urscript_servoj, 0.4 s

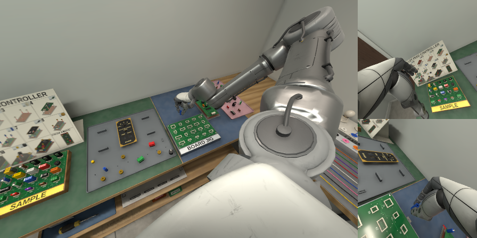R joints 79 94 -124 125 2 -26 100, 518 -394 104, 4 1 -100, 98 18 4, 1, tips 16 37 135, 17 60 136, 7 48 69, -11 46 62. L joints 52 73 -16 126 73 -100 54, 579 345 417, 0 0 -100, -100 0 0, 104, tips 9 10 133, 25 -112 135, 6 -113 135, -11 -113 131. Torso joints 820. Base. Head -39 48. Camera 116 -50 637, 51 -42 -75, -63 -77 0
servoj([1.3704, 1.6444, -2.1666, 2.1846, 0.0297, -0.4505, 1.7410]) # right
rq_move(252) # right
set_thumb([0.016, 0.037, 0.135]) # right
set_index([0.017, 0.060, 0.136]) # right
set_middle([0.007, 0.048, 0.069]) # right
set_ring([-0.011, 0.046, 0.062]) # right
servoj([0.9098, 1.2825, -0.2809, 2.2040, 1.2816, -1.7392, 0.9406]) # left
rq_move(0) # left
set_thumb([0.009, 0.010, 0.133]) # left
set_index([0.025, -0.112, 0.135]) # left
set_middle([0.006, -0.113, 0.135]) # left
set_ring([-0.011, -0.113, 0.131]) # left
set_torso([0.820])
set_base([0.000, 0.000, 0.0000])
set_head([-0.6860, 0.8436])

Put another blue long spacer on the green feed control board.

servoj([1.2429, 1.8229, -2.1114, 2.1225, -0.0516, -0.3317, 1.8006]) # right
rq_move(255) # right
set_thumb([0.016, 0.046, 0.132]) # right
set_index([0.018, 0.052, 0.134]) # right
servoj([0.9108, 1.2818, -0.2827, 2.2032, 1.2801, -1.7398, 0.9401]) # left
set_base([0.000, 0.000, -0.0003])
set_head([-0.6842, 0.8436])
